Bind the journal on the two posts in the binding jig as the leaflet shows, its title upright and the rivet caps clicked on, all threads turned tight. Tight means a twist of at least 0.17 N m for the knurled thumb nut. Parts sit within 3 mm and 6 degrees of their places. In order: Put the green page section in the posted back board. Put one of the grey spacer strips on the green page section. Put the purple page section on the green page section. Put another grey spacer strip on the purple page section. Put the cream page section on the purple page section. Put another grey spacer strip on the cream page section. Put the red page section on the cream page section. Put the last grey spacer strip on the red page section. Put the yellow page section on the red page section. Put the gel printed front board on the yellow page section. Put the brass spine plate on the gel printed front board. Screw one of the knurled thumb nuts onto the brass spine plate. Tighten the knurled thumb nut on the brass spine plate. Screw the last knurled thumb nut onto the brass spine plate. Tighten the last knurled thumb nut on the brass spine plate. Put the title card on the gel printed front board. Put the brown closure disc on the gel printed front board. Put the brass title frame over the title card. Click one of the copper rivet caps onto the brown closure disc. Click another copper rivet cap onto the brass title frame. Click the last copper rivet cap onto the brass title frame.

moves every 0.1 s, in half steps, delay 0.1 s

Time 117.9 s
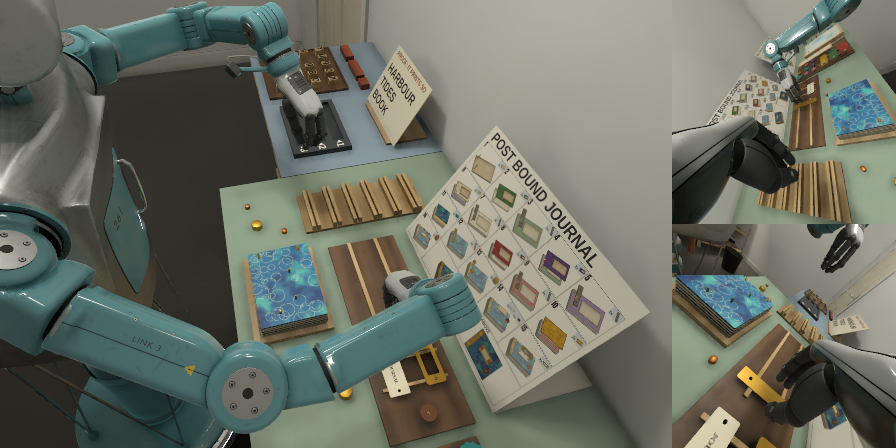C549 R530681357500600500475500597032t515523625i521570626m504570625e476636306 L487644436500600500425500566005t515463624i521443626m504443625e422616502

R497524510
R495546520
R497550516
R499538506
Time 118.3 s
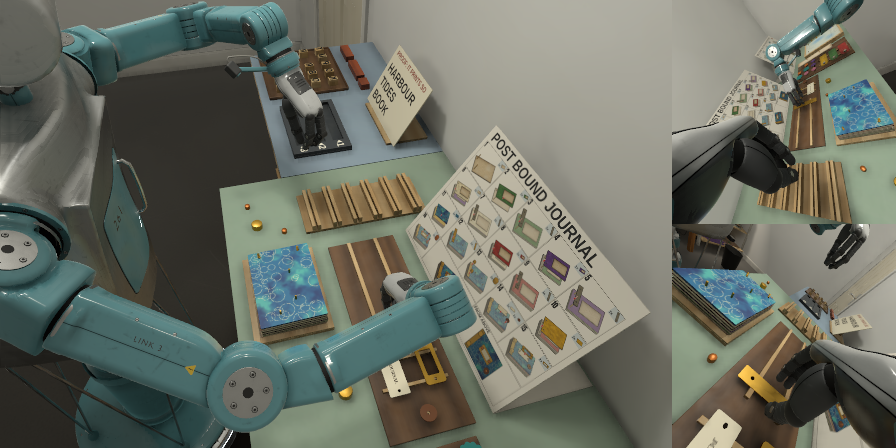C549 R530688359500600500475500597032t515523625i521570626m504570625e475639309 L487644436500600500425500566005t515463624i521443626m504443625e422617503

R500522500
R500508500
hold
Rt500504500i500497500m500497500
Rt500506500i500494500m500495500
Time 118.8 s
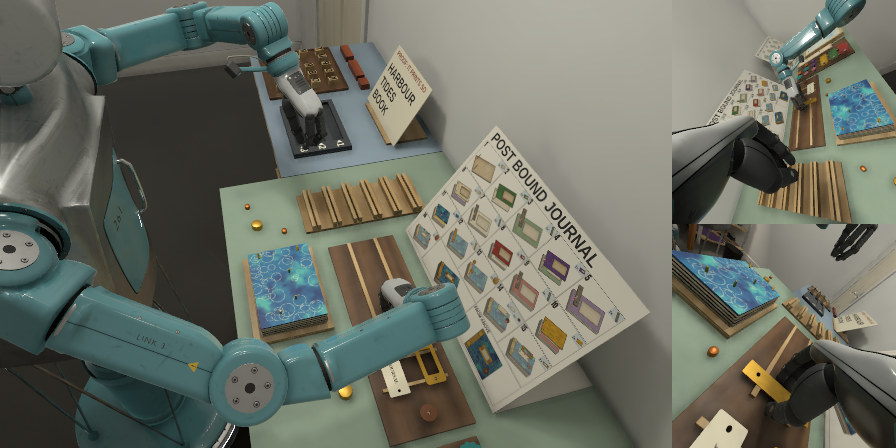C549 R530691360500600500475500597032t515523625i521570626m504570625e475640310 L487644436500600500425500566005t515463624i521443626m504443625e422616503

Rt500506500m500495500
Rt500506500i500494500m500495500
Rt500506500i500494500m500495500
Rt500501500i500499500m500494500
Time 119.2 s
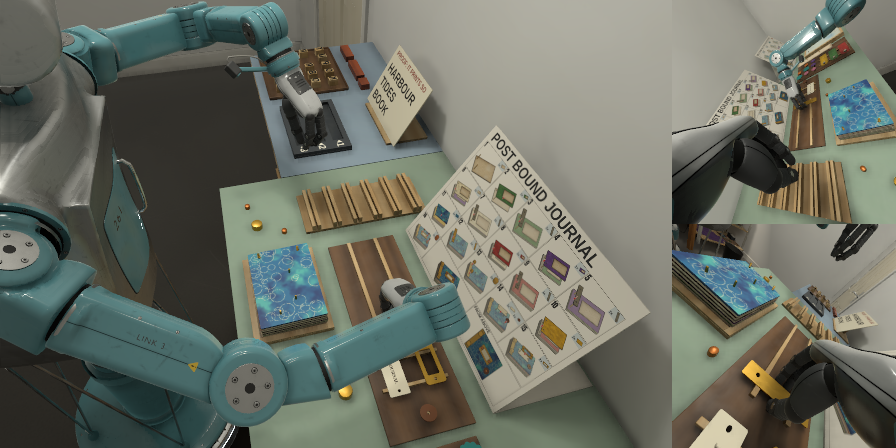C549 R530690360500600500475500597022t515528625i521565626m504565626e475640310 L487644436500600500425500566005t515463624i521443626m504443625e422616503

Rt500505498i500497499m500499499
Rt501510497i500495498m500498498
Rt501514496i500493498
Rm500497499
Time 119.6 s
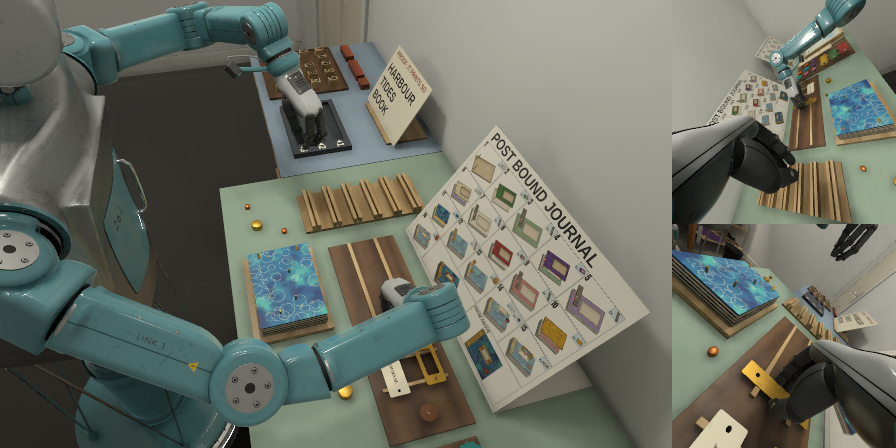C549 R530691360500600500475500597020t515529625i521563626m504564625e475640310 L487644436500600500425500566005t515463624i521443626m504443625e422617503

Rt501512497i499492498
Rm500496499
hold
R500496500
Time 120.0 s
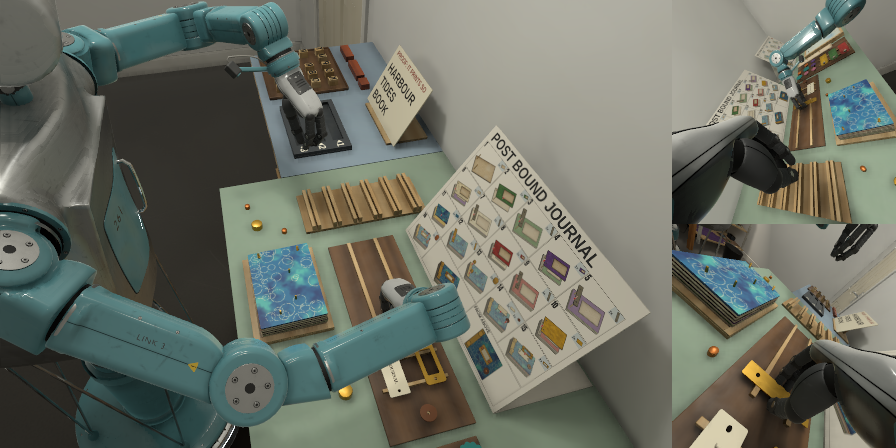C549 R530691360500600500475500597020t515529624i521563626m504564625e475640310 L487644436500600500425500566005t515463624i521443626m504443625e422616503

R500466500
R496434503e502478477
R472426517e497484465
R442438537
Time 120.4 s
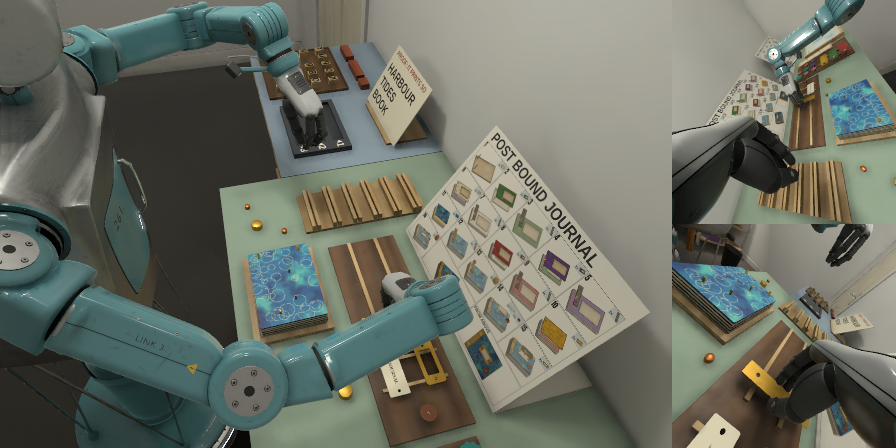C549 R529682360500600500475500597020t515529624i521563626m504564625e475637305 L487644436500600500425500566005t515463624i521443626m504443625e422617503

R417464553
R401486563
R392498568
R391498570
